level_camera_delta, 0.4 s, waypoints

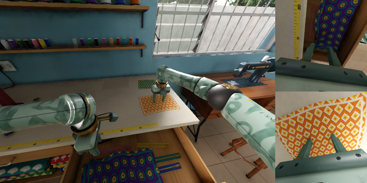R 149 424 496, 0 100 0, 98 0 20, 58. L -158 382 172, 1 100 0, 17 0 -98, 40. Base. Head -10 35. Camera 587, 0 57 82, 100 0 0

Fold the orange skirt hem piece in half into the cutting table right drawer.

R500510501500500500500 L500500500500500500500 E499500
